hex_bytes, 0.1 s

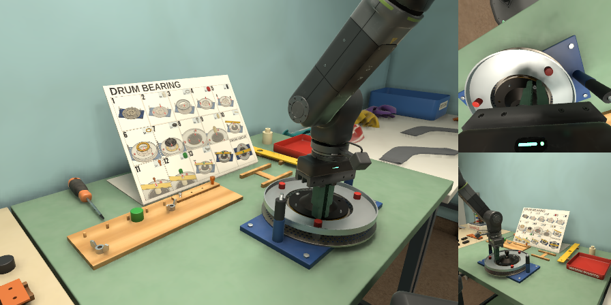R 196 337 584, 0 100 0, -91 0 -41, 7. Base. Camera 1239, 1 34 94, 100 -2 0

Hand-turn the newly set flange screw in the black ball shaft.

7F780E801805803A82FFF800800800
